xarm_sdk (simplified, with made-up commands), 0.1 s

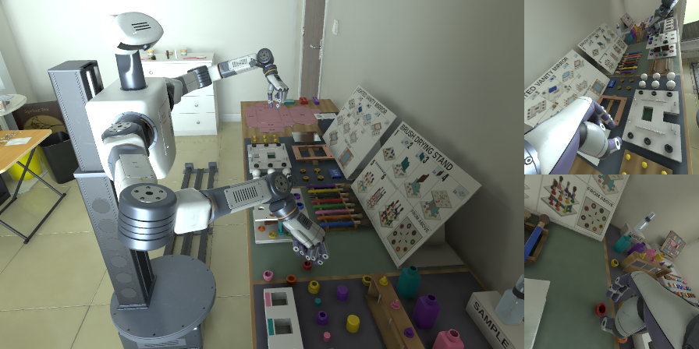R 536 -385 49, 0 0 -100, 87 -50 0, 34, tips 15 23 124, 24 71 125, 6 71 126, -10 40 66, -22 39 60. L 526 407 200, -15 -14 -98, -67 74 0, 8, tips 15 -30 125, 16 -63 125, 6 -44 75, -10 -40 66, -22 -39 59. Base. Camera 370 -1020 680, 6 86 -51, 100 -7 -1
right.set_servo_cartesian([536.4, -385.1, 49.0, -179.9, 0.1, 60.2])
right.set_gripper_position(297)
right.move_thumb(15.5, 22.6, 124.1)
right.move_index(23.7, 71.1, 125.5)
right.move_middle(6.2, 71.3, 125.5)
right.move_ring(-9.5, 40.2, 65.5)
right.move_little(-21.7, 38.7, 59.8)
left.set_servo_cartesian([526.2, 406.8, 200.4, -179.9, -11.9, -137.7])
left.set_gripper_position(75)
left.move_thumb(14.8, -30.2, 124.7)
left.move_index(15.6, -63.3, 125.0)
left.move_middle(6.4, -44.0, 74.7)
left.move_ring(-9.7, -40.0, 65.9)
left.move_little(-21.5, -39.2, 59.1)
base.move(0.0, 0.0, 0.0)

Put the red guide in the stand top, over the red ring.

right.set_servo_cartesian([536.3, -384.6, 47.7, -180.0, 0.0, 60.2])
right.set_gripper_position(300)
right.move_thumb(15.3, 22.7, 124.1)
right.move_index(23.7, 71.7, 125.5)
right.move_middle(6.2, 71.7, 125.6)
right.move_ring(-9.6, 40.3, 65.1)
right.move_little(-21.5, 38.7, 59.8)
left.set_servo_cartesian([526.1, 406.9, 200.3, -179.9, -11.9, -137.7])
left.set_gripper_position(77)
left.move_thumb(14.6, -30.2, 124.7)
left.move_index(15.4, -63.9, 125.6)
left.move_middle(6.4, -44.0, 74.8)
left.move_ring(-9.7, -40.1, 65.8)
left.move_little(-20.9, -39.0, 58.3)
